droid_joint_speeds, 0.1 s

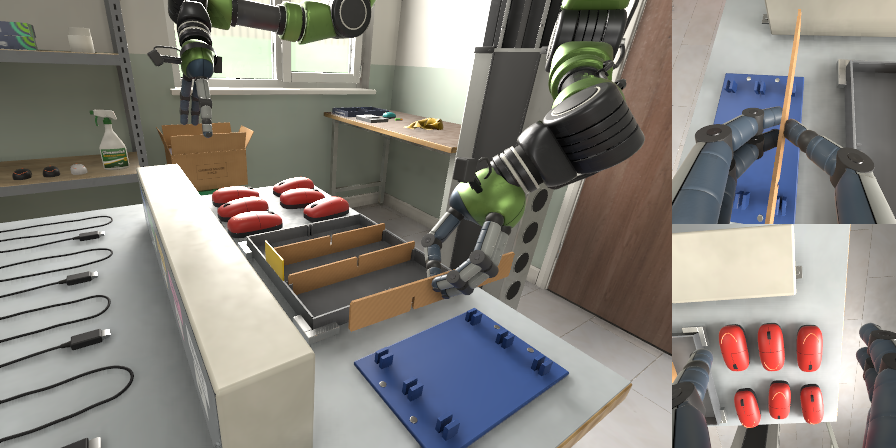R joints 6 25 70 41 -94 84, 638 -205 203, 10 0 -99, 3 -100 0, 126, tips 0 -75 146, 12 74 147, -12 74 147. L joints 33 -9 88 50 -75 29, 485 343 98, 64 12 -76, 3 -99 -13, 0, tips 0 7 144, 12 -7 146, -12 -7 146. Torso joints 795. Camera 791 585 333, -49 -77 -41, -85 52 4

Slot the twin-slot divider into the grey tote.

[0.00, 0.00, 0.00, 0.00, 0.00, 0.00, 0.00, 0.000, 0.000, 0.000, 0.000, 0.000, 0.000, 0.000, 0.000, 0.000, -0.18, 0.10, -0.03, -0.19, -0.51, -0.43, 1.00, 0.000, 0.000, 0.000, 0.000, 0.000, 0.000, 0.000, 0.000, 0.000, 0.000]
